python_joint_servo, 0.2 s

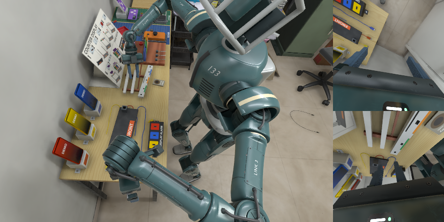R joints 81 82 -105 110 -64 54 -88, 365 -300 109, 3 55 -83, -98 -13 -12, 30. L joints 101 60 -84 102 98 -104 43, 444 306 313, -1 1 -100, 0 100 1, 110. Torso joints 461. Base. Camera 409 456 906, -18 -51 -84, -97 24 6
right.servo_j([1.409, 1.438, -1.834, 1.915, -1.125, 0.934, -1.536])
right.gripper.move(0.030)
left.servo_j([1.756, 1.047, -1.472, 1.772, 1.715, -1.818, 0.742])
left.gripper.move(0.110)
torso.move(0.461)
base.move(0.000, 0.000, 0.000)

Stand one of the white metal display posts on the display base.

right.servo_j([1.309, 1.464, -1.858, 1.781, -0.941, 0.824, -1.595])
